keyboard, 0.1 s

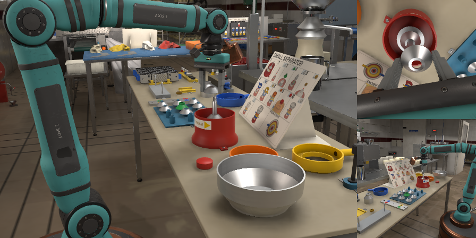R 106 271 1195, -1 100 1, -85 -1 53, 57. Camera 445, -1 30 95, 100 3 0

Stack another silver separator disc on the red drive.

> x5
